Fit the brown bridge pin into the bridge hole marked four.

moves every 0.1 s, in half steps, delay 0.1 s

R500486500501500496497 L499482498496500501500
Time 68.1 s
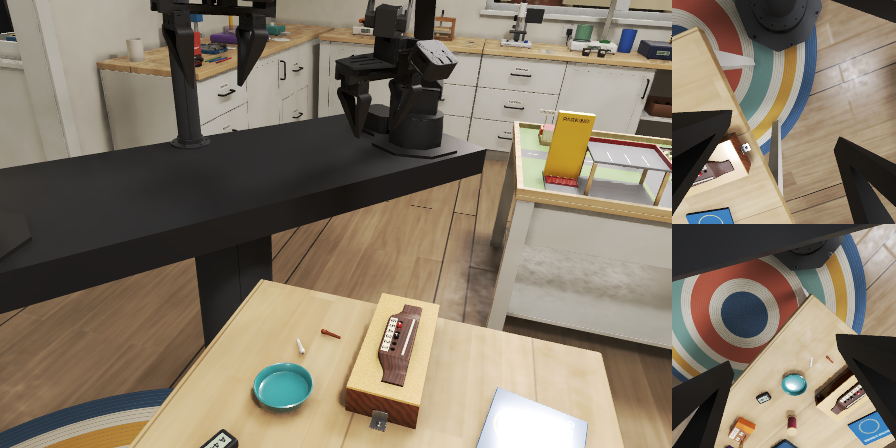C527 R467538419499600500581501558066 L520557433500600502582499558066

R501496489500488494500
R504510473497470492497
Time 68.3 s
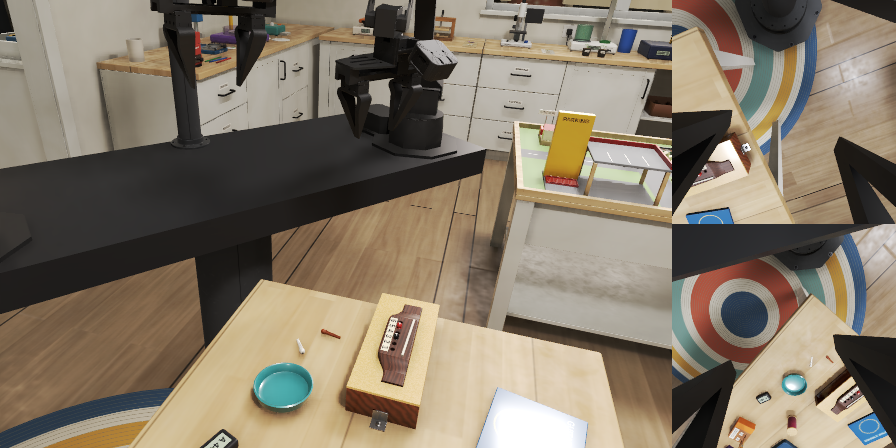C527 R467538419499600500581501558063 L520557433500600502582499558066

R508532449495442491500
R512550424490416489497 L499482496494500502500
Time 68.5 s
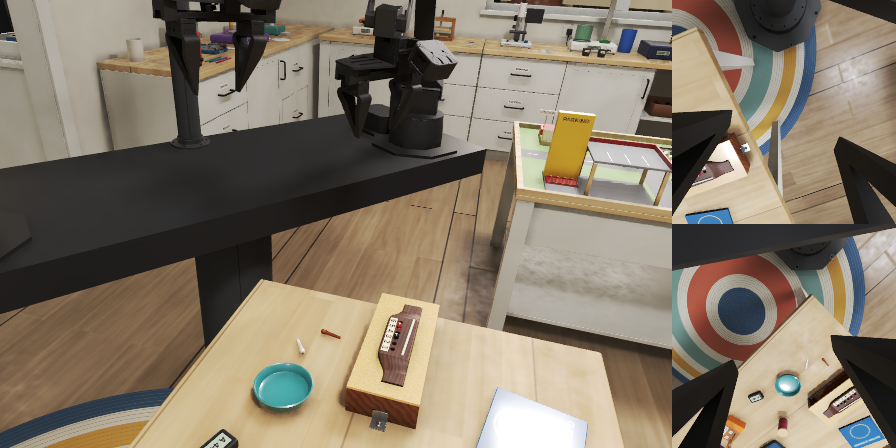C527 R467541417499600499574501567060 L520557433500600502582498558066

R518560411487398486500
R524564409482388485500
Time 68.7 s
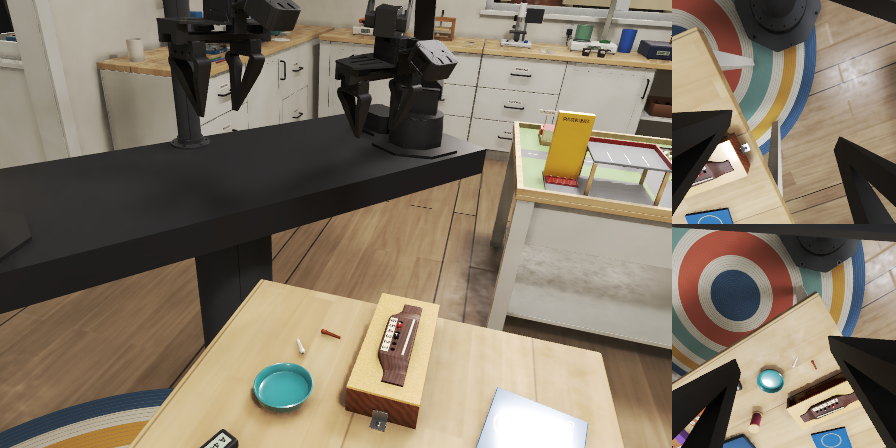C527 R469547411501600497554502584057 L520557433500600502582498558066

R531564418480384486500
R535564429478384486495
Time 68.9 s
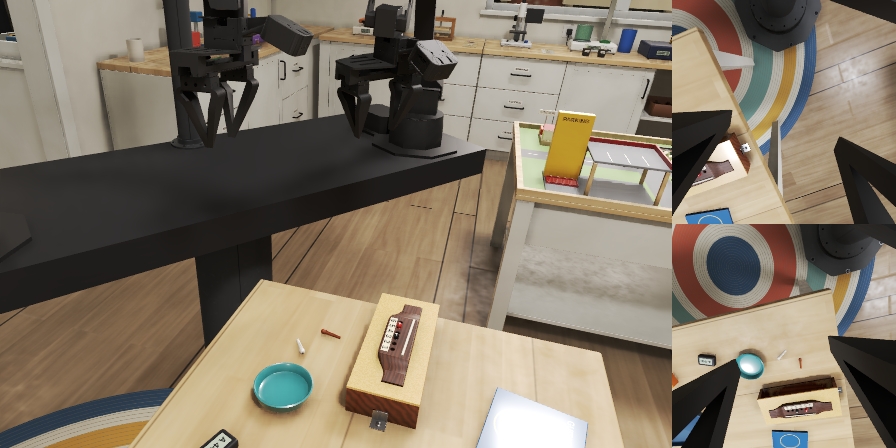C527 R471554404505600494523505597057 L520557433500600502582498558066

R541568440476384491500
R545576447473384495497
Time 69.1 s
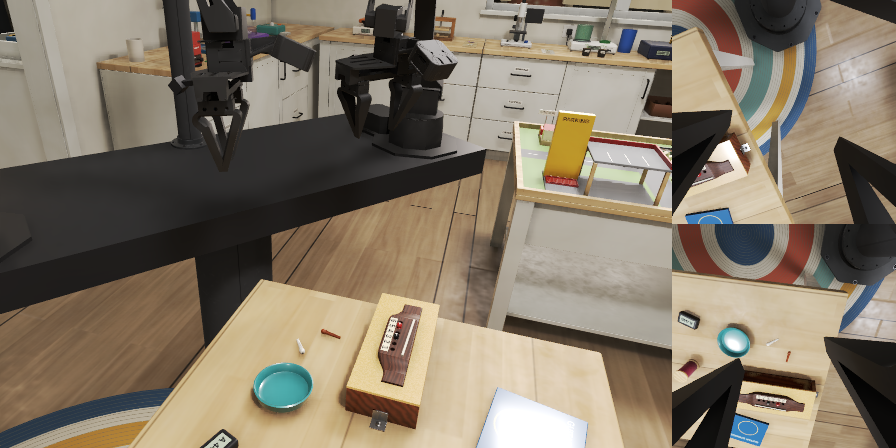C527 R474559399511599491489510599052 L520557433500600502582499558066

R548578454470384498500
R548576460470384498497
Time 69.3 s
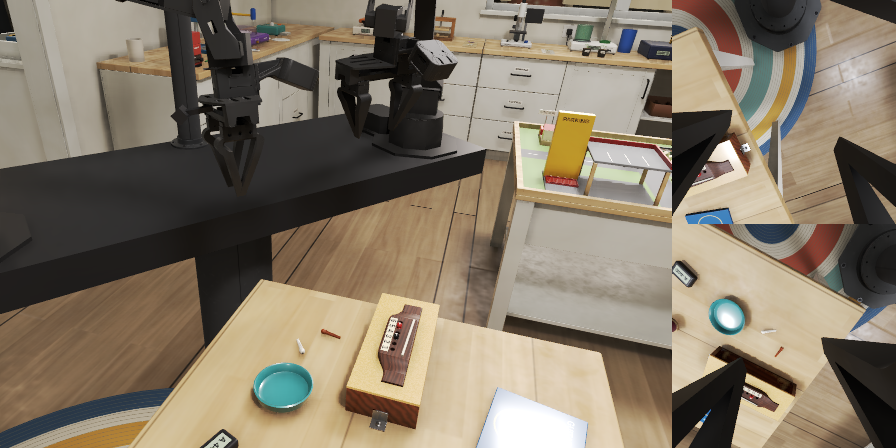C527 R477566395515598488456518588049 L520557433500600502582499558066

R550572468468384498500
R552570472466384499497
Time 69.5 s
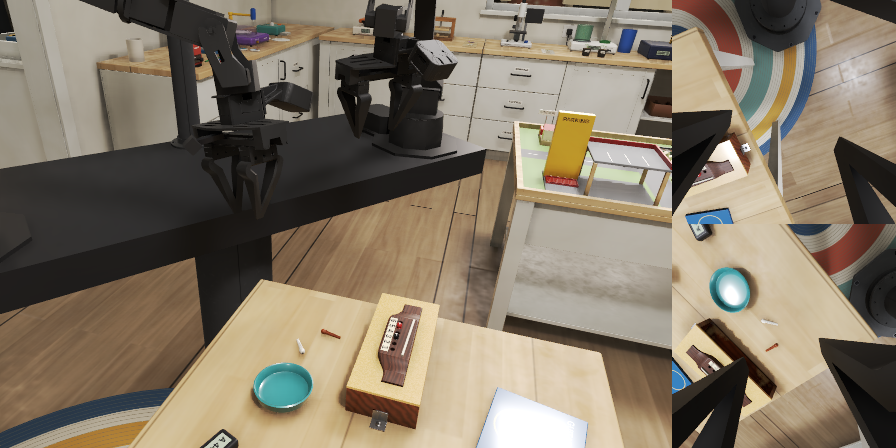C527 R481572392520597486429524566046 L520557433500600502582499558066

R552568478464386500500
R554568484462386500497
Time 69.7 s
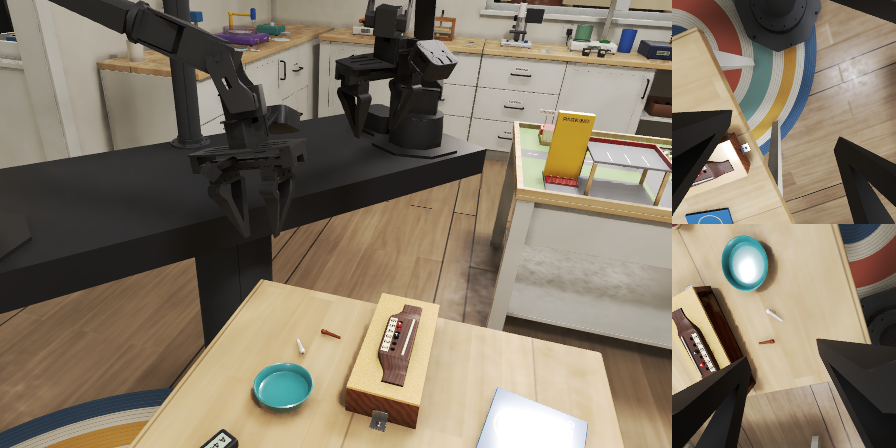C527 R485579390525596484411529535043 L520557433500600502582499558066

R554566490460388501500
R553566495458388500497
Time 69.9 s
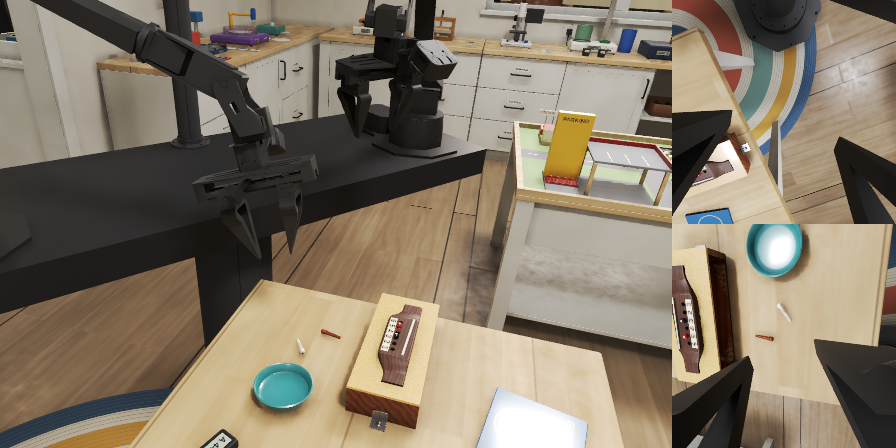C527 R489585389529594483405530500040 L520557433500600502582499558066

R551564502458390500500
R551562508456392500497
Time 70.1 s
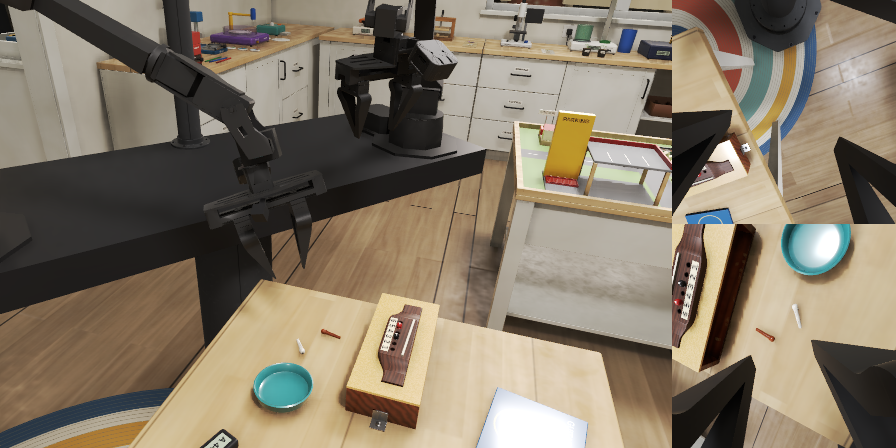C527 R493591388534592482410527466037 L520557433500600502582499558066

R546556512460400499500
R541548516463414498500
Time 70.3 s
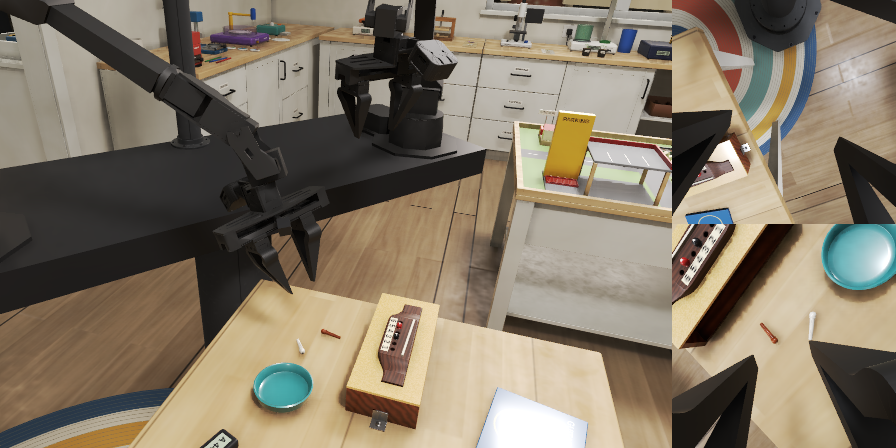C527 R497596389539590483425520437034 L520557433500600502582499558066

R534538514472434497500
R529528511480458498500
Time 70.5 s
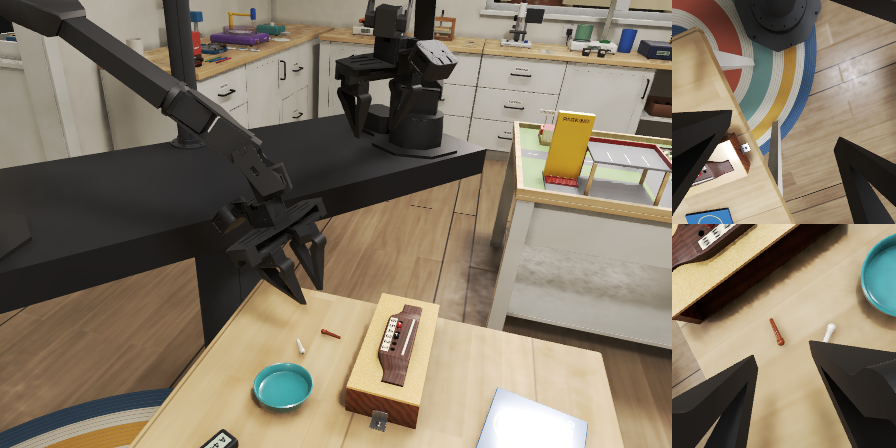C527 R500601390543589484443513419034 L520557433500600502582499558066

R522518509489476498500
R519502506495488498497
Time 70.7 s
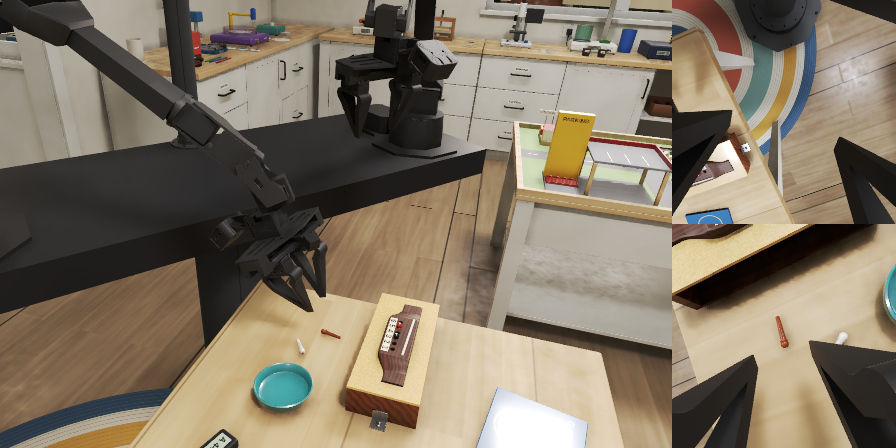C527 R501605391544588484453508412034 L520557433500600502582499558066

hold
hold
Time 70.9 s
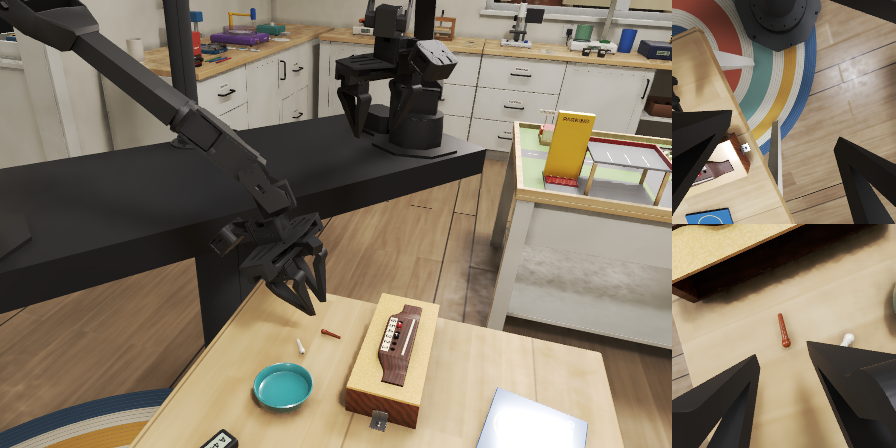C527 R501606391544588484456507411031 L520557433500600502582499558066

hold
hold
R515494499
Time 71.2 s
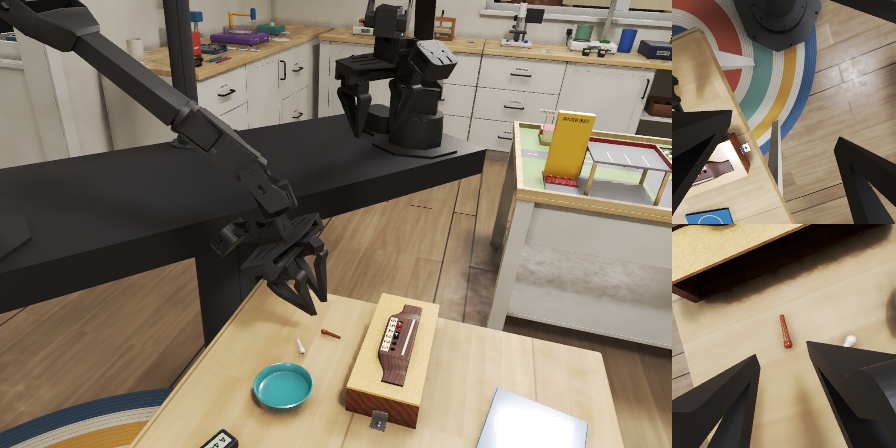C527 R501606391544588485456507410031 L520557433500600502582499558066

R518504498499502498495
R521516495
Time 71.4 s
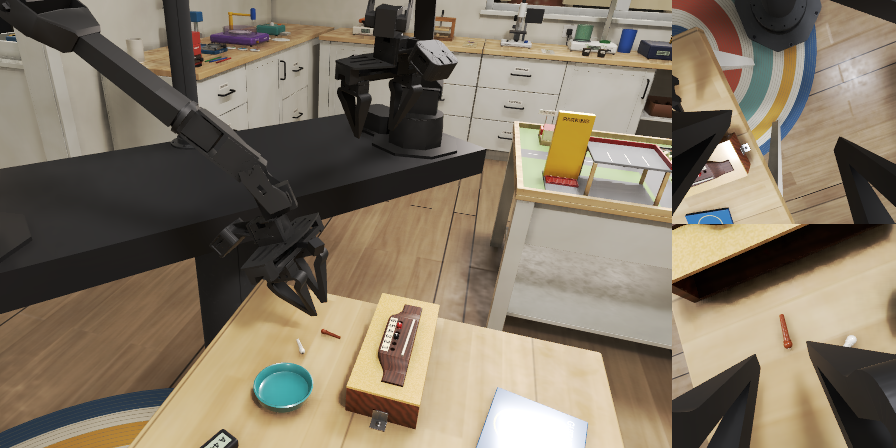C527 R502607391544588485456506410031 L520557433500600502582499558066

R523522494497504499496
R521524495498502501500
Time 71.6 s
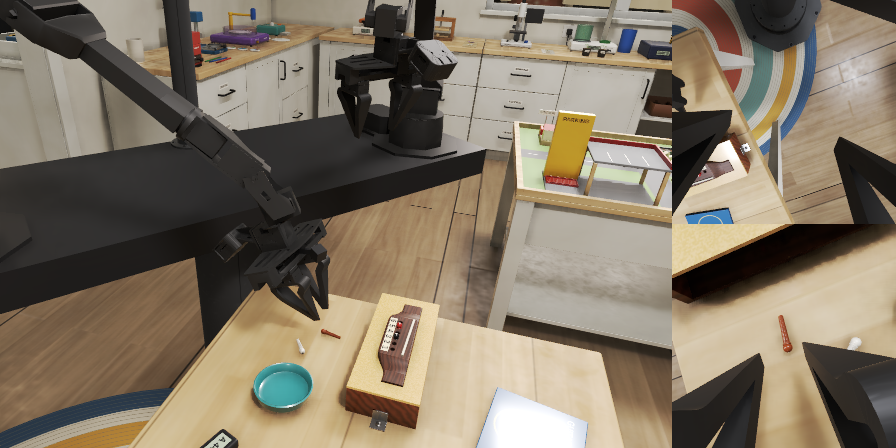C527 R502609391543589484455506411023 L520557433500600502582499558066

R522518497497502499497
R520510497 L499482498
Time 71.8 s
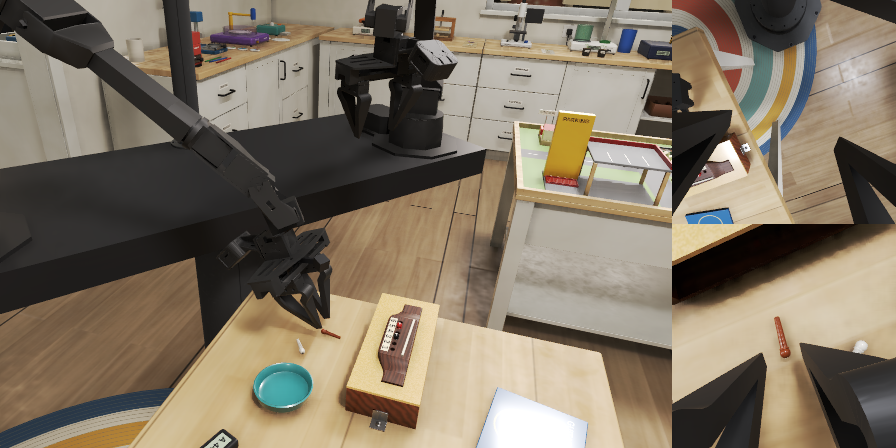C527 R503613390542589483454505411020 L520557433500600502582499558066

R518502498
R516494499
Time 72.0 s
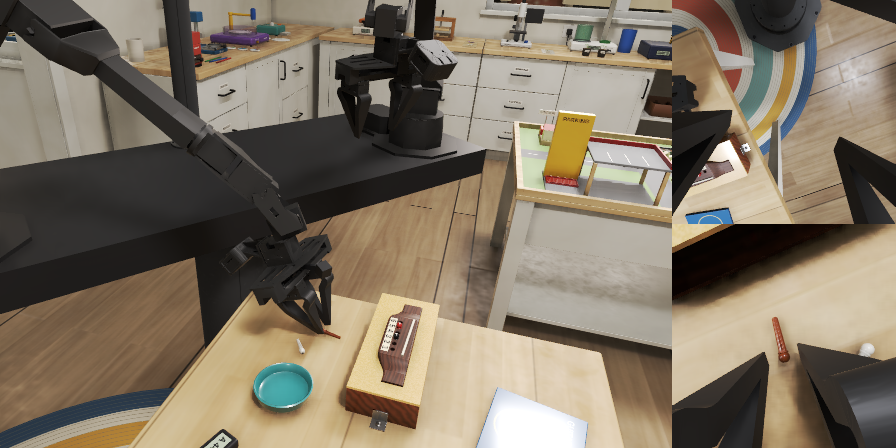C527 R504615390541589483453504412020 L520557433500600502582499558066

hold
hold
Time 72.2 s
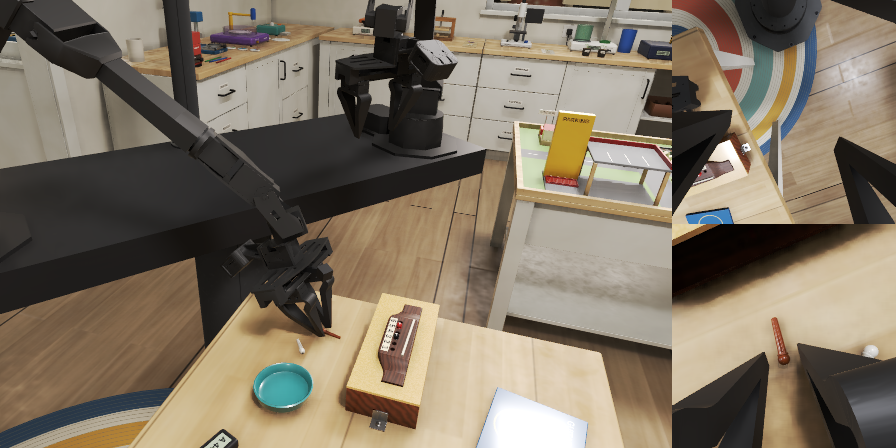C527 R504616390541590483454504411020 L520557433500600502582499558066

hold
R515484499501500496490
hold
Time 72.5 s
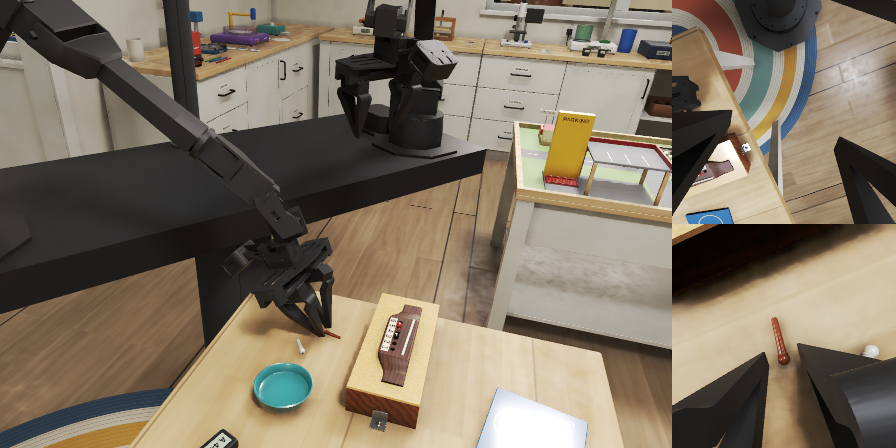C527 R504616390541590483454504411020 L520557433500600502582499558066

hold
R512486498499500496500
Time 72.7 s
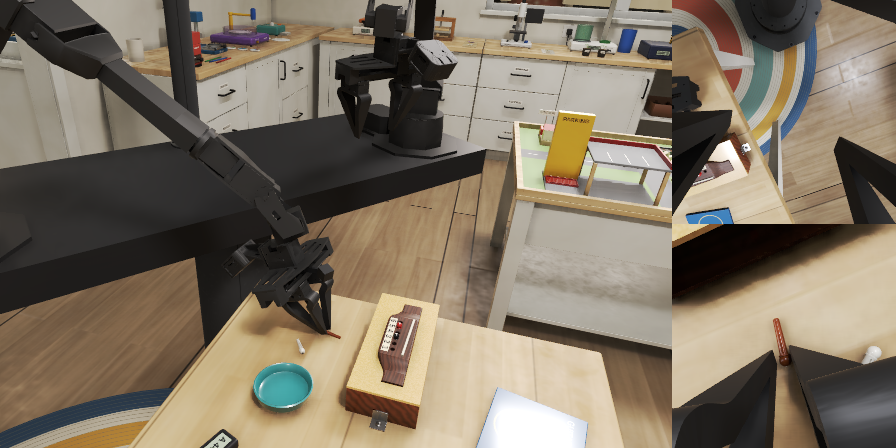C527 R504616390541590483454505411010 L520557433500600502582499558066

R512486498499500496490
hold
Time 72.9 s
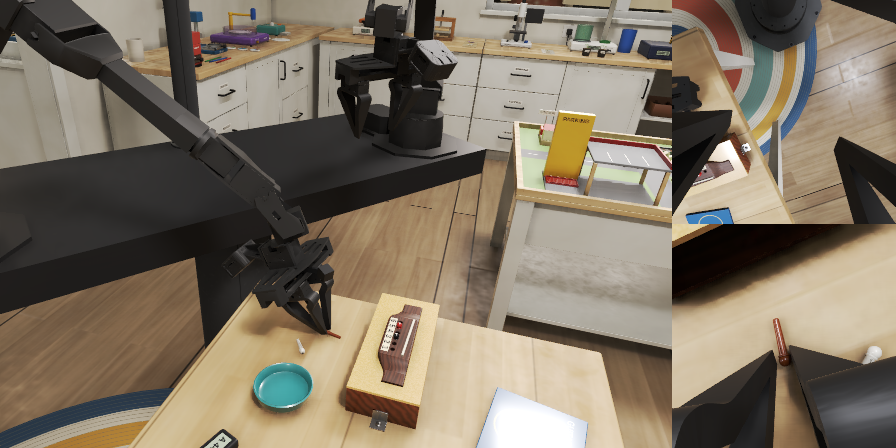C527 R504616390541590483454505411006 L520557433500600502582499558066

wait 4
R512462498499500492500
R513438495502506489500
R518408492522528478500
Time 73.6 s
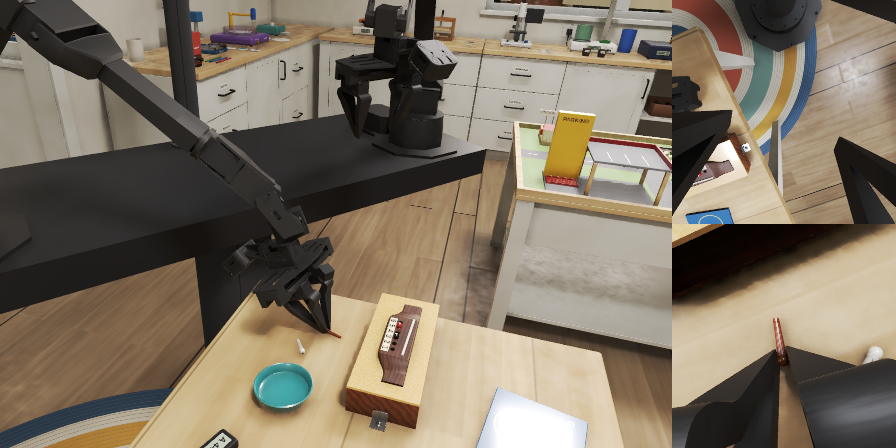C527 R504616390541589483454504411006 L520557433500600502582499558066

R525380485544554468500
R531372474563576462500
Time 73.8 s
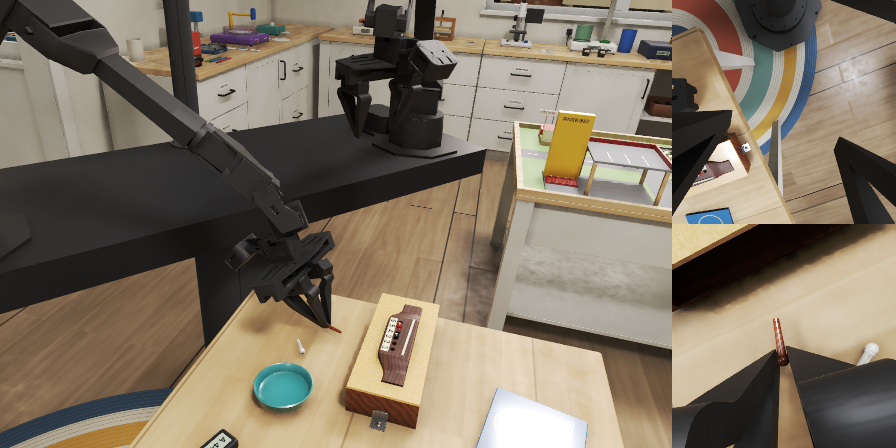C527 R505612390543589485448511415006 L520557433500600502582499558066

R538378468574584462500
R543390466580586462500
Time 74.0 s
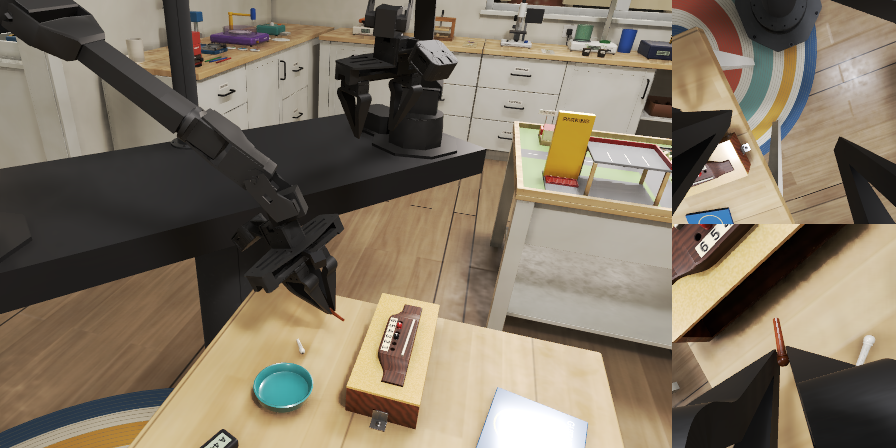C527 R506605389548587491433530432006 L520557433500600502582499558066

R554392467582586461500
R558398465584586463500
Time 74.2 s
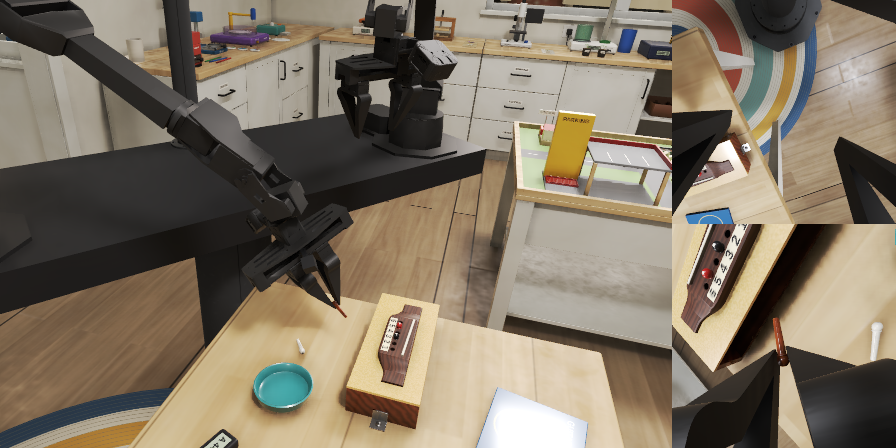C527 R508600386553585498422547459006 L520557433500600502582499558066

R562404464587584464500
R562416464590580465500
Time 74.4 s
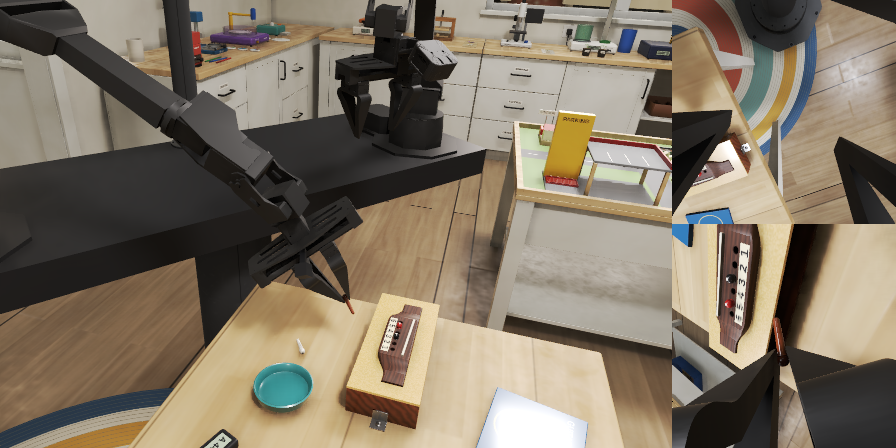C527 R512595384559580504420559492006 L520557433500600502582499558066

R561434462591578469500
R556460466595578474500
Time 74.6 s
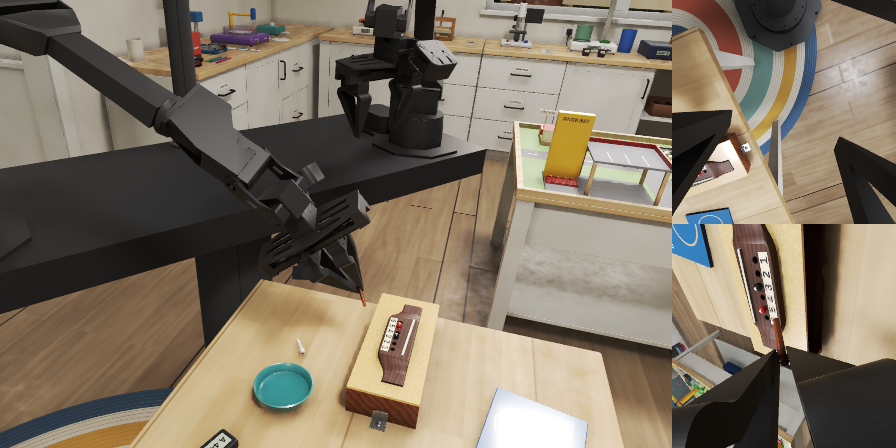C527 R516590381567573509427564525006 L520557433500600502582499558066

R552478467596576478500
R549486471595572480500
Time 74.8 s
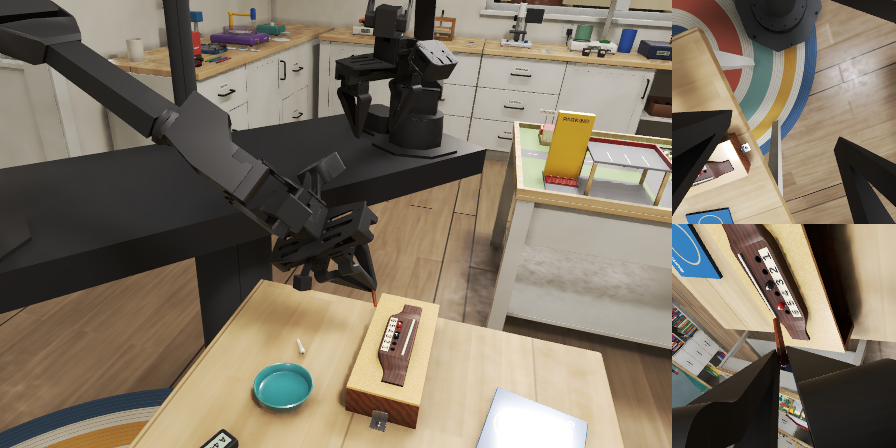C527 R520589379573567513439556556006 L520557433500600502582499558066

R544494474592568484500
R537498477584562486500
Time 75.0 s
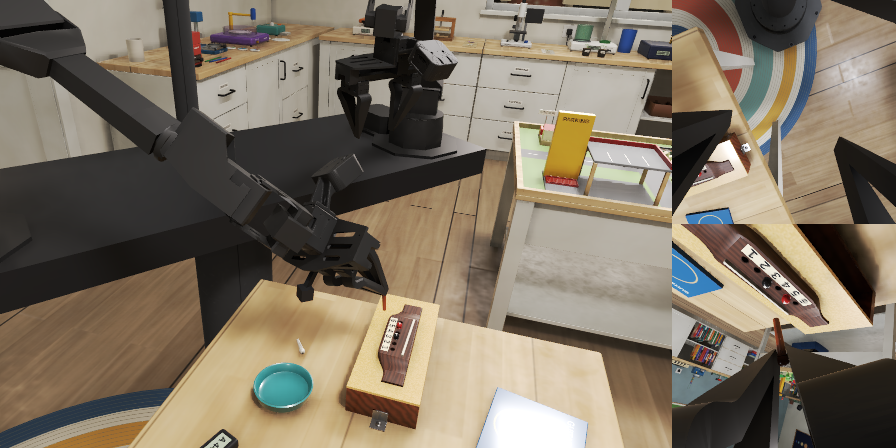C527 R523589377578560515454540579006 L520557433500600502582499558066

R530500481570552489500
R522504484548536492500
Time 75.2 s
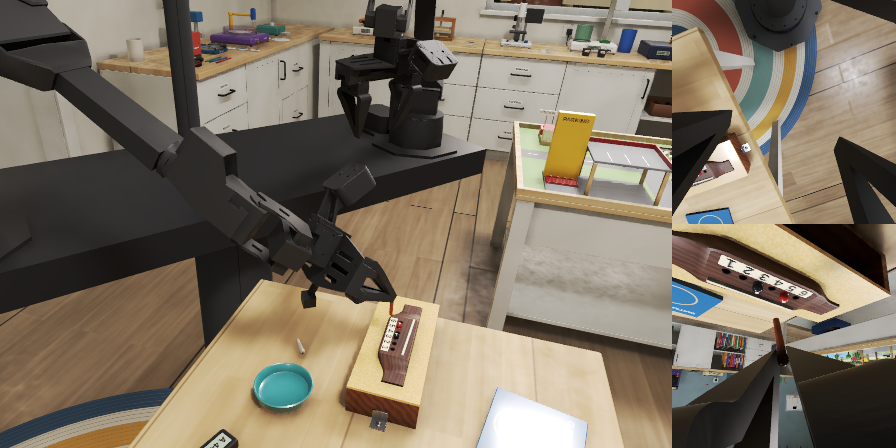C527 R525591376582555515470520593006 L520557433500600502582499558066

R519506487528520495500
R516500490513510495500
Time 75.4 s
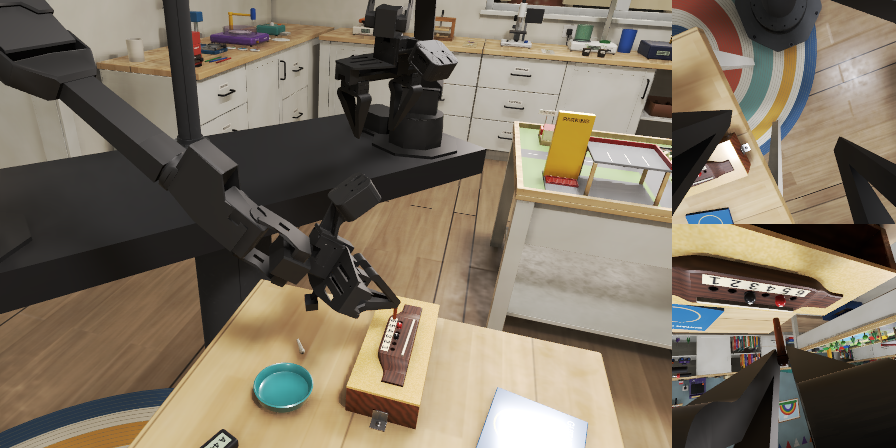C527 R526593376584553514479507597006 L520557433500600502582499558066

R512490492
hold
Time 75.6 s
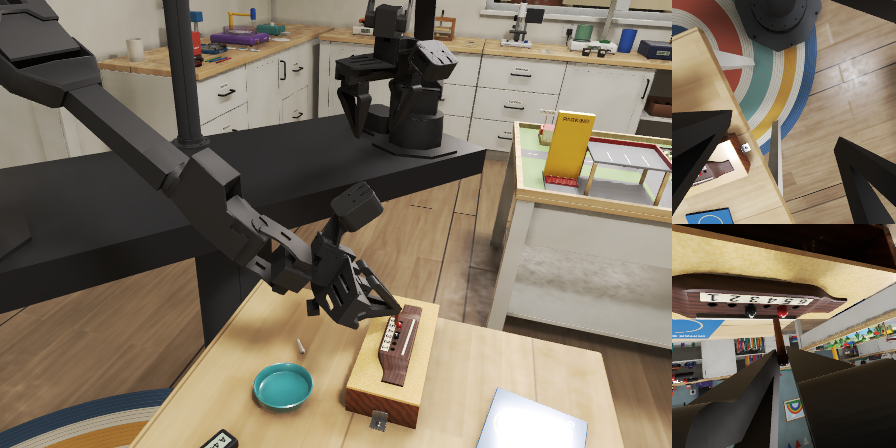C527 R527595375584553514481504598006 L520557433500600502582499558066

hold
R510482492
R511484490500498494500
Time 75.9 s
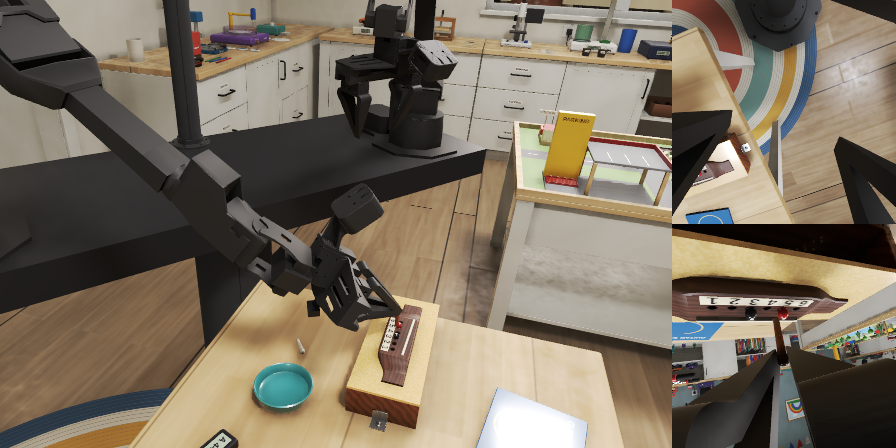C527 R527596375584553514481503598006 L520557433500600502582499558066

R513486489
R513486487499498492500
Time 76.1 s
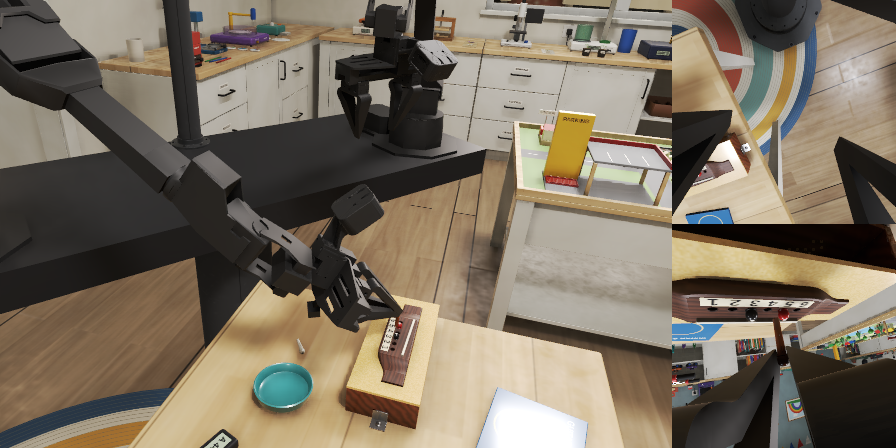C527 R527596375584553514481503598006 L520557433500600502582499558066

R511486490
R510486492
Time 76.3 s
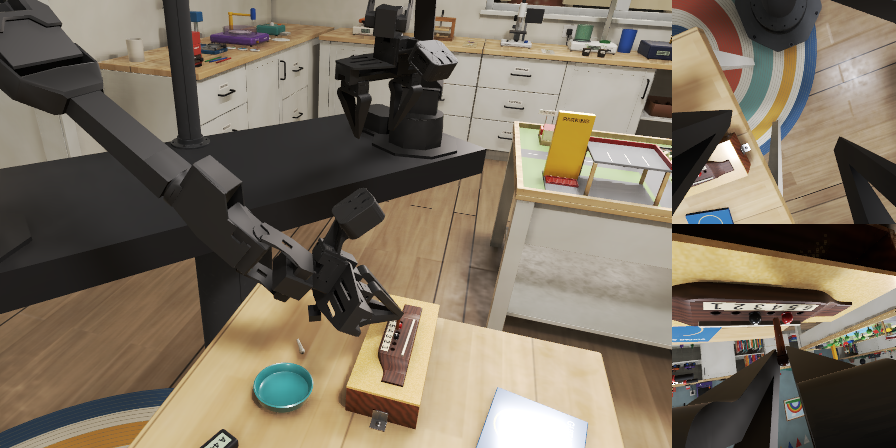C527 R527597374584552515480503598006 L520557433500600502582499558066

R509486495
R509486495498498494500
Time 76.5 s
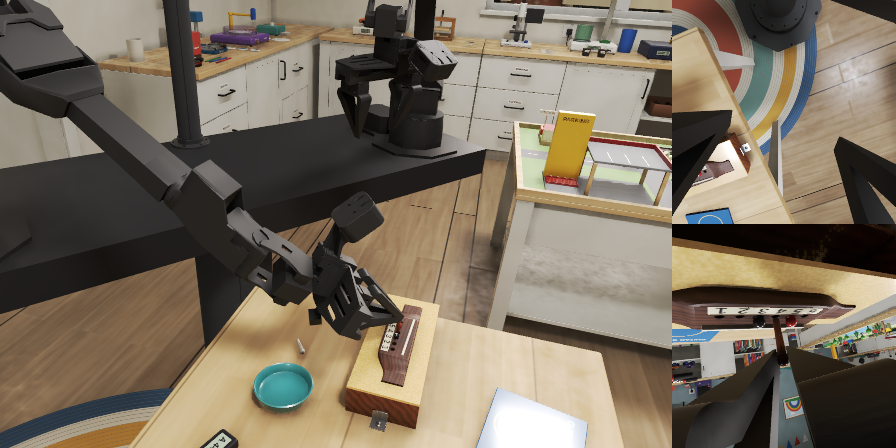C527 R527598374584552515480503598006 L520557433500600502582499558066

hold
hold
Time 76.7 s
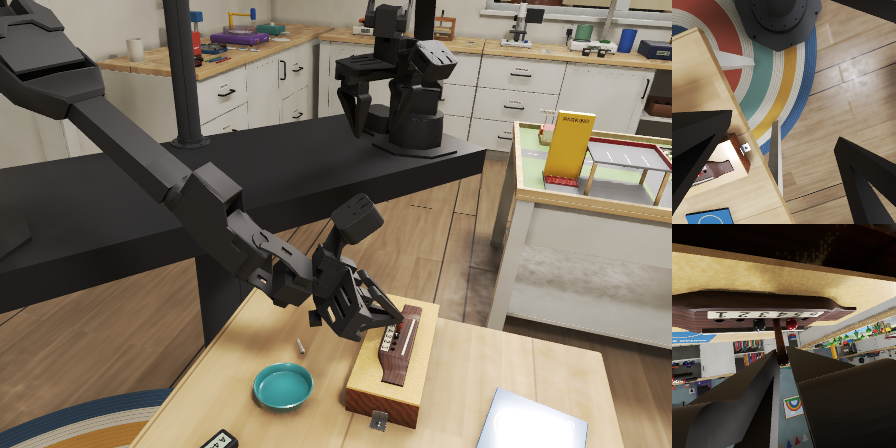C527 R527598374584551515480504598006 L520557433500600502582499558066

hold
hold
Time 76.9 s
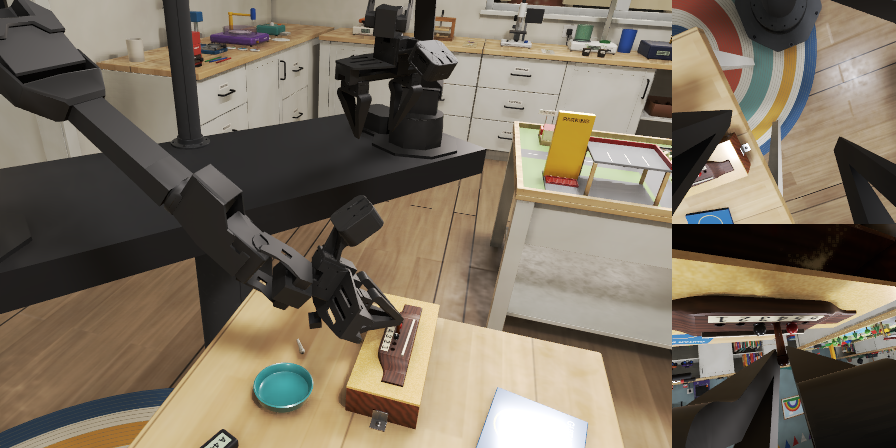C527 R527599374584551516479504598006 L520557433500600502582499558066

R507486496501500496500
R505492496501500497500
R504496494
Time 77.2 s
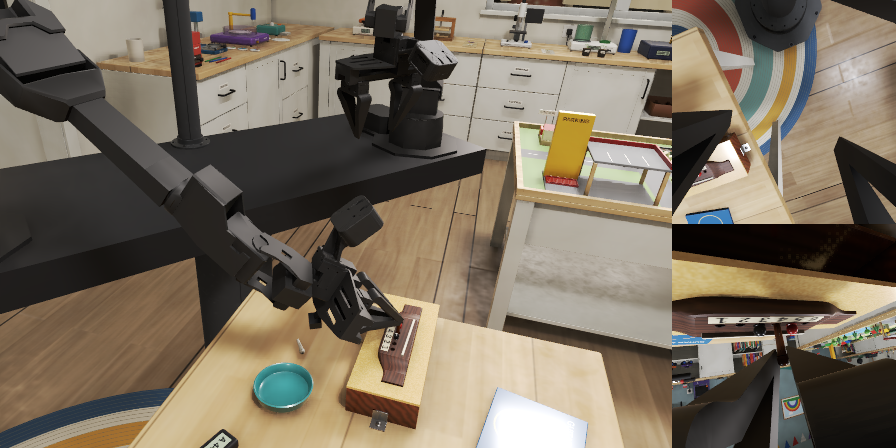C527 R527599374584551516479504598006 L520557433500600502582499558066

R505496496
R505496496
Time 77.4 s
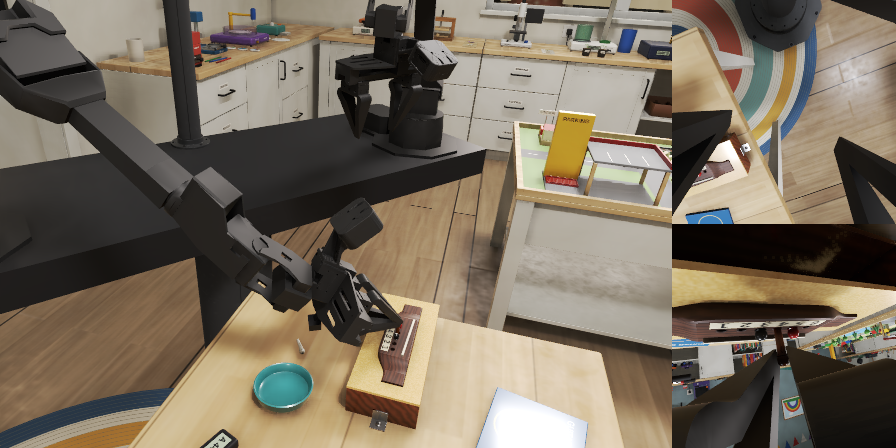C527 R527599374584552516479503598006 L520557433500600502582499558066

hold
hold
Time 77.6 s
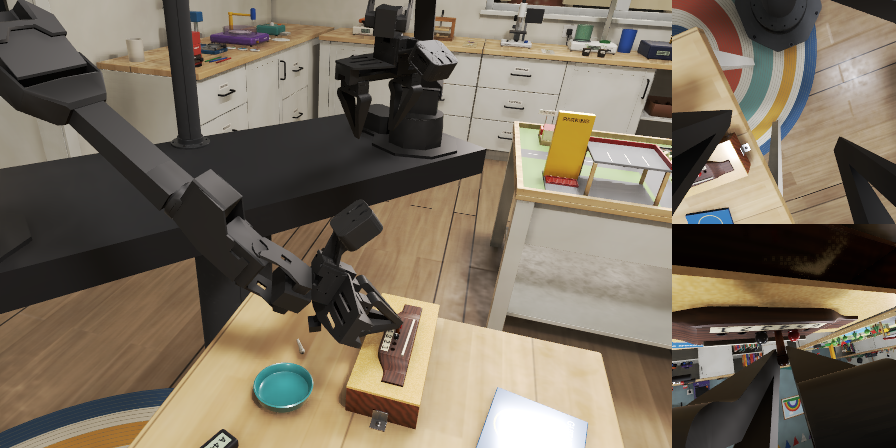C527 R527600374584551516479503598006 L520557433500600502582499558066

R505492496
R505490496499500498510
R507488496499500498509
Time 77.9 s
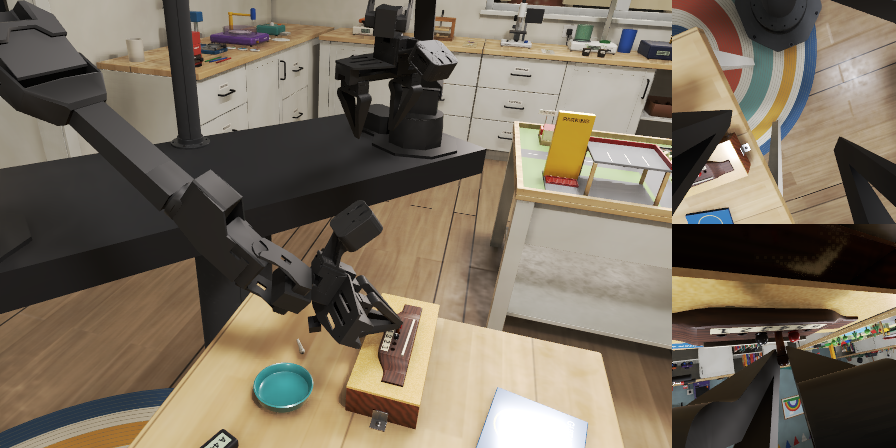C527 R527600374584551516479503598006 L520557433500600502582499558066

R509478497499500496500
R512448498497498491500
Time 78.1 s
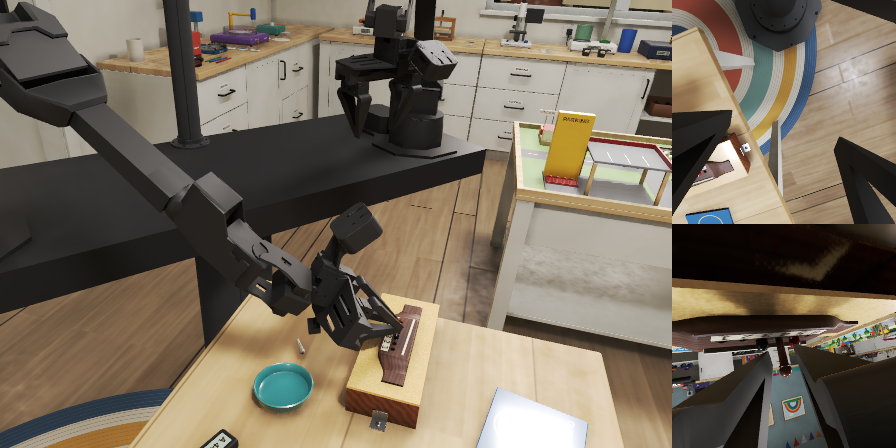C527 R527601374584552516479503598015 L520557433500600502582499558066

R515424501495498487500
R520408502495498485500
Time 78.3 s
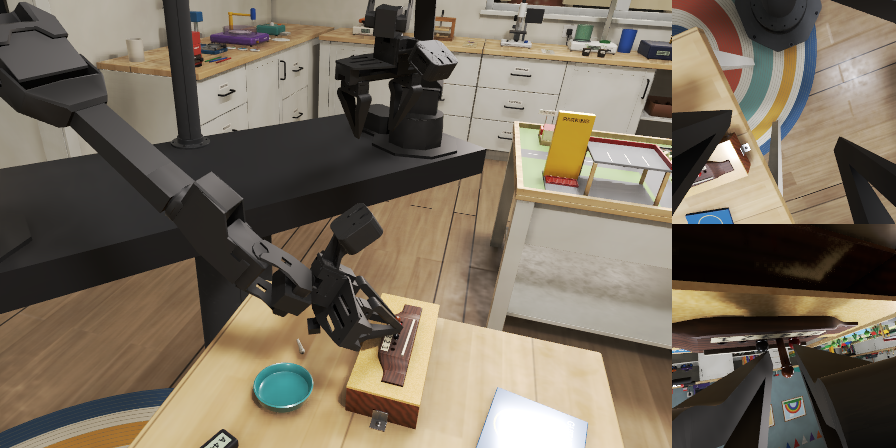C527 R527601374584552516479502598015 L520557433500600502582499558066

R523398500494498483500
R522406501494498483500
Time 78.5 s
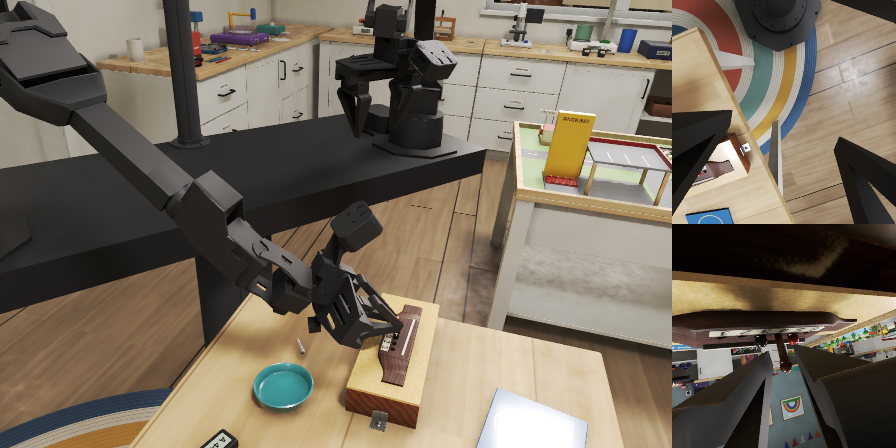C527 R527599374584551517479503598015 L520557433500600502582499558066

R521420499495498485485
hold
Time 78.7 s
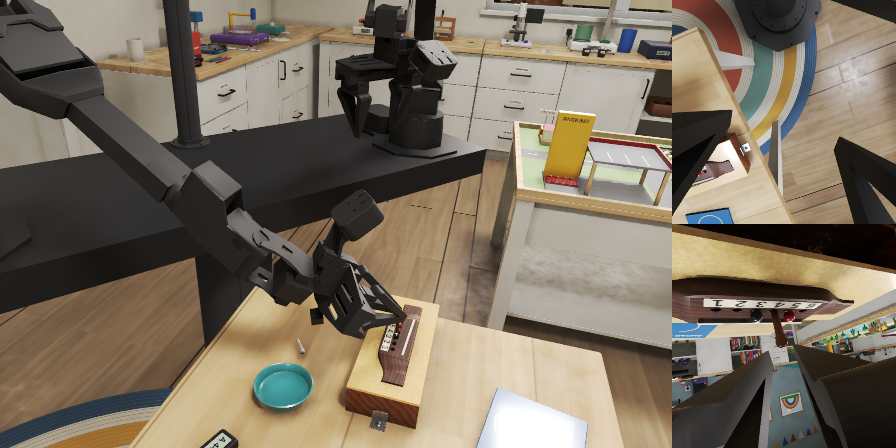C527 R528596374585550517478504598015 L520557433500600502582499558066

hold
hold
